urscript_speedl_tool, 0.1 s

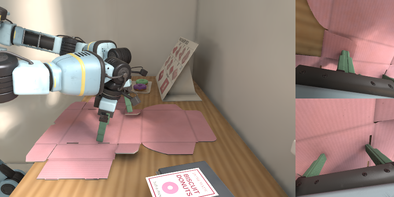R -149 351 645, -25 97 -1, 2 0 -100, 109. L -72 340 788, 18 96 -21, 2 -22 -98, 0. Base. Camera 368, 0 35 94, 100 0 0

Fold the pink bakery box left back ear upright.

speedl(in_tool([0.000, 0.000, 0.000, 0.00, 0.00, 0.00]), a=5) # right
rq_move(0) # right
speedl(in_tool([-0.129, -0.026, -0.107, 0.11, 0.12, 0.06]), a=5) # left
rq_move(255) # left
set_base([0.000, 0.000, 0.00])
